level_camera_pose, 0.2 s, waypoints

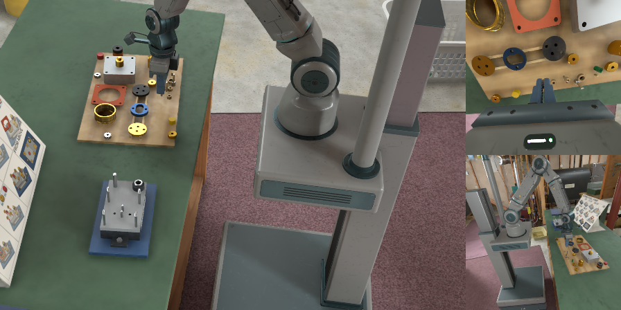R -100 1227 1568, 0 100 0, 10 0 99, 3. Base. Camera 1286, 5 68 73, 100 -8 0
R475807642500600500510500599003 B500500500

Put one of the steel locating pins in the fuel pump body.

R473801631498600500510501599000
